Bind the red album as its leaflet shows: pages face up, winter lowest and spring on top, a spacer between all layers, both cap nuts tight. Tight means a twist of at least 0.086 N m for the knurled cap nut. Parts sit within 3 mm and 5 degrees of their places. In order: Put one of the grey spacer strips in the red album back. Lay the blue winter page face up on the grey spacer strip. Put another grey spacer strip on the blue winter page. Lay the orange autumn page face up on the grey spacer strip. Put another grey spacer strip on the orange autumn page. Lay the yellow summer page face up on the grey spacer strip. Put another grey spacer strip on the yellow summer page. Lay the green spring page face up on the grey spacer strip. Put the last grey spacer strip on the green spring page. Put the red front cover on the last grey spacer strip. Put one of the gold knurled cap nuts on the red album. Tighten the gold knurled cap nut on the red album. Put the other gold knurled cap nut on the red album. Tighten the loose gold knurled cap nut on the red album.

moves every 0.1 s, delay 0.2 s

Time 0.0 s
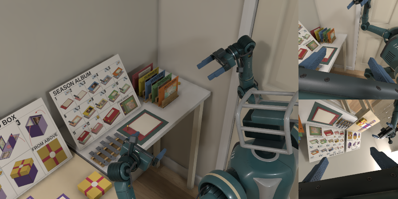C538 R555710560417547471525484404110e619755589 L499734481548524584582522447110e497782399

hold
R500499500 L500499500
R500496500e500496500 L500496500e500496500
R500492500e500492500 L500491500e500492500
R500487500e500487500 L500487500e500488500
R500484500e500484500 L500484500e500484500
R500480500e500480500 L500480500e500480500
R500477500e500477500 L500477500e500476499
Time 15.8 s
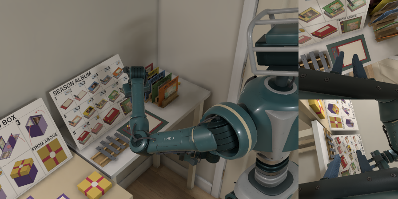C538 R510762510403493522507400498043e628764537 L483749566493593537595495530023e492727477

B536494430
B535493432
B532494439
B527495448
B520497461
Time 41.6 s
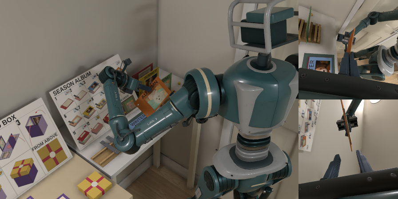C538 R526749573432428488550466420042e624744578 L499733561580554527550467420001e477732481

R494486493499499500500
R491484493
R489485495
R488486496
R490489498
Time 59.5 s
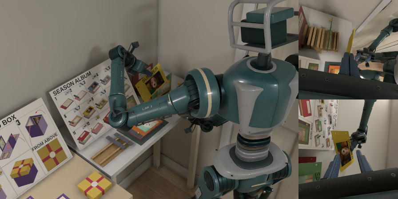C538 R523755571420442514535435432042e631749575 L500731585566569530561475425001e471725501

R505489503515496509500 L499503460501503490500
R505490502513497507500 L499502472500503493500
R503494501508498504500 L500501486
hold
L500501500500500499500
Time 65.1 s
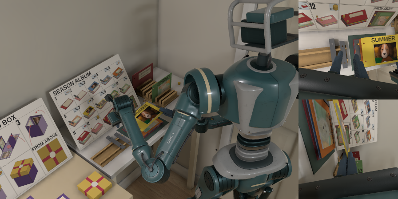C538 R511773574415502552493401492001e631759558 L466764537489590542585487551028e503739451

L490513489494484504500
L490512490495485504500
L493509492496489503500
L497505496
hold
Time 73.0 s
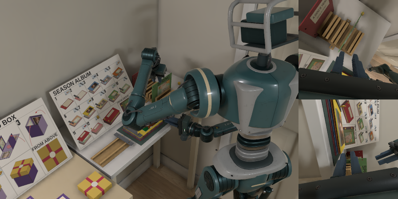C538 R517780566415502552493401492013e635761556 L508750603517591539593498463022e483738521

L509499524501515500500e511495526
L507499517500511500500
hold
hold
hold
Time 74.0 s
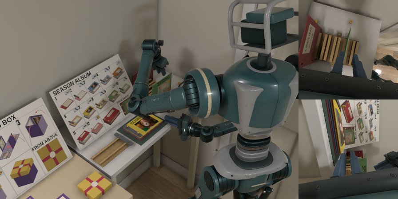C538 R517780566415502552493401492013e635761556 L515751619528591532576500435022e488734536

L505521510
L502519505
L501517502
L500514501
L500508500
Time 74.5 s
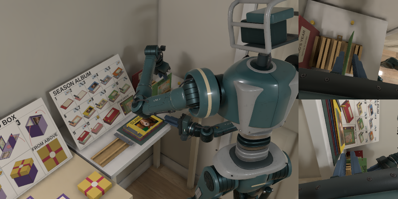C538 R517780567415502552493401492013e635761556 L517762625527591532576501434022e491737537

hold
hold
L500500500500500500478
hold
hold
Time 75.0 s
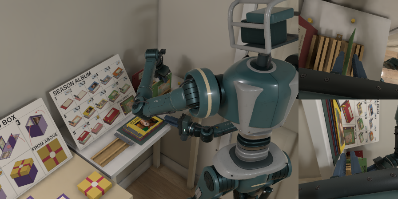C538 R517780566415502552493401492013e635761556 L518766625527591532575501434022e492738536

hold
hold
hold
R500498500 L500498500
R501488501504499502500 L500490500
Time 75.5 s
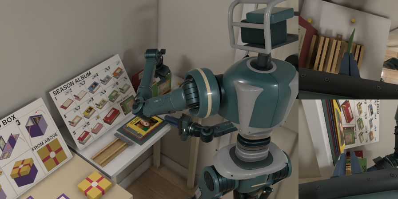C538 R517780566415502552493401492013e635761556 L518766625527591532575501434001e492738536

R502477503508498504500 L499479500
R503471504511497506500 L500469500e499491508
R503471505515496508500 L500463498e498490509
R504477504516496509500 L497461488501501497500e492491501
R504482504516496510529 L493464476501502493500
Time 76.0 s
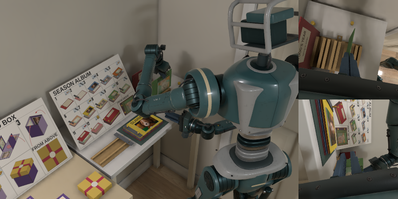C538 R518773567414495550497401484013e636760559 L518760625527591532575501434001e491736539

R504485504516496510500 L490475463501504490500
R504486504517495509500 L487486455501505488500e478503458
R504486503517495509500 L486492451501505486500e475500449
R504486503516496509500 L486492450501505485500
R505487503516496509500 L487492449501505485500
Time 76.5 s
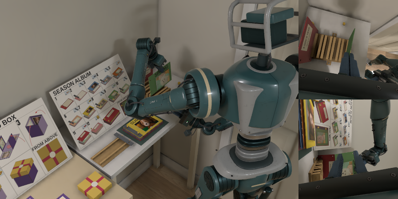C538 R520763570414466538516411456028e636755568 L514742613538586533573494432001e483734529

R505487503516496509500 L487492450501505486500
R505487503516496509500 L486492450501505486500e498504453
R505488503516496509500 L485492450501505486500e499500452
R506488503516496509500 L486492451501505486500e498493451
R505488502516496509500 L487492454501505487500e499490455
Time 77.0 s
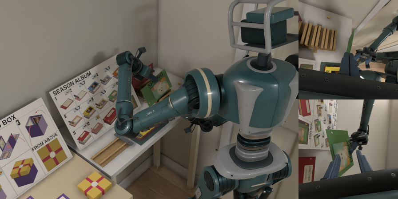C538 R523755571420442514535436432042e631750575 L506737583564570531562476425001e476735501

R505489502515496509500 L490493464501504490500e502493467
R505490502513496508500 L493495475501503493500e502495478
R503494501507498504500 L496498487500502496500e500497489
Le499498496
R500500500500500500500
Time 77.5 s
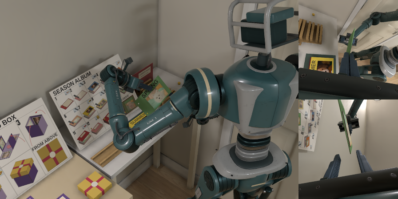C538 R526749573431429490549464421042e625744578 L499733562579555528551467420001e477732481

hold
R499499499500500500476
R497494495
R494488492500500501500
R491485493
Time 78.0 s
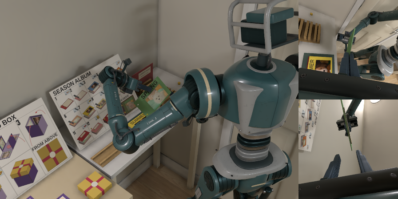C538 R526748573431428488550466420042e625744579 L499733561580554527550466420001e476731480

R488485495
R488486497
R490488498
R494493499
R498498499
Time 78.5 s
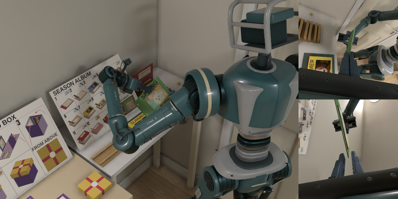C538 R522742570432427488550466420018e623742579 L499733561580554527550466420001e476731480

hold
R500500500500499500482
hold
R500500500500500500500
hold
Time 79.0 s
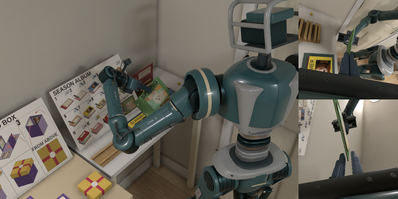C538 R519739569432428488551466421012e622741580 L499733561580554527550466420001e476731480

hold
hold
L500500500500500500527
hold
hold
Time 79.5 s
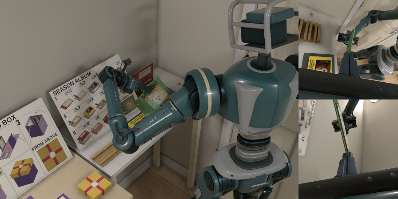C538 R519739569432428488551466421001e622741580 L499733561580554526550466420001e476731480

hold
hold
hold
L496497499e498495498
L488492496e493486494
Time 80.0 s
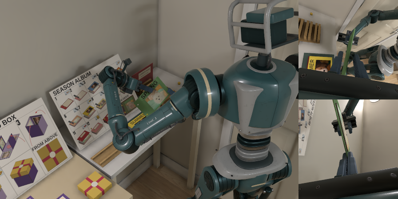C538 R519739569432428488551466421001e622741580 L499733561580554527550466420028e476731480

R499504500497501498500 L482491493499497500500e494485491
R497509502491502495500 L480497492497492502500e501495488
R496513503487503493500 L483504492496487503500e507503486
R495516504485504492500 L487511492495485503500
R495517504485504491500 L489514493494484504500
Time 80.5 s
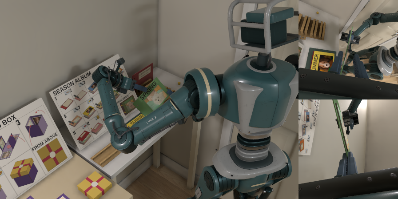C538 R519741570429429493548460422001e623742579 L492730558577556530555465424028e475727477

R495517504485504491500 L490515493494484504500
R496517504484505491500 L490515493494484504500
R496518503484504491500 L489515492494484504500
R496517503485504492500e505508491 L489515492494484504500
R495518503484504492500e504508491 L489516493494483504500
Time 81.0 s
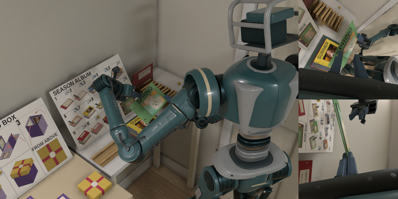C538 R516751572419446520532430436001e627749574 L485738554560566546578463450028e482732468

R495518502484504491500 L490516492494484505500
R496518502485505491500 L489515492494484505500
R497518503485505491500 L489514492494484504500
R496518502485504491500 L489515492494484504500
R496518502485504492500 L489515491494484504500
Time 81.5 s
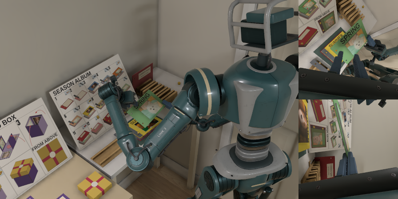C538 R513761573414468539514410458001e630754568 L479746549538575553592466481028e489735460

R497519502484504492500 L489515491494483504500
R497518501485504492500 L489515490494483504500
R497516500486503492500 L489515490494484504500
R498512500490502494500 L489515490494484504500
R500506500495501497500 L489514491495484504500
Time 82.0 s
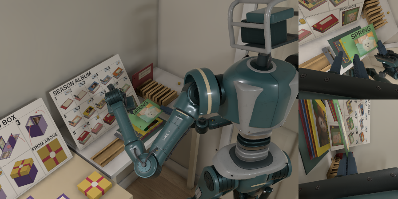C538 R511770574414495551497401485001e631759560 L473754544515584553595473514028e496737454

L489514490495484504500
L489515489494483504500
L489515490494483504500
L489514490494484504500
L490514489494484504500
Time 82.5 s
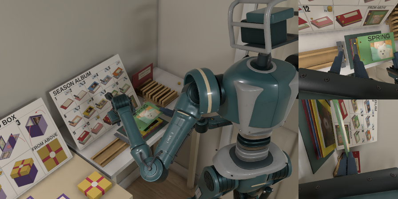C538 R511773574415502552493401492001e631760558 L467762538493589545588484546028e502738451

L490514488494484504500
L490513489494484504500
L491513490494485504500
L493509493496489503500
L497504496
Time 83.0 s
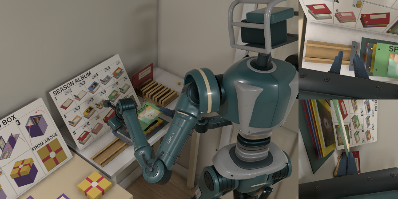C538 R511773574415502552492401492001e631760558 L461770532475592530571497571028e504739450

hold
hold
hold
R495502496 L505507505
R491505492499499500500 L510516510
R492506493 L513522514
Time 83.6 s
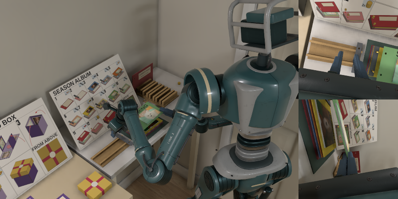C538 R511773574415502552492401492001e631760558 L460772531471592526566500575028e505740450

R496506497 L515524516499500500500
R499506499 L511520512
R500507500 L506515506
R500508500e497497503 L502513502
R500511500e496496505 L501512501
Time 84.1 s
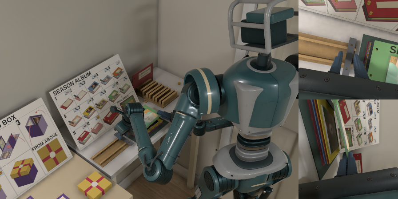C538 R508776572414503552492401493001e628759556 L467782537471593524566501575028e505743454

R500508500 L500507500
hold
R499501500501500499500 L500500500
hold
R500500500
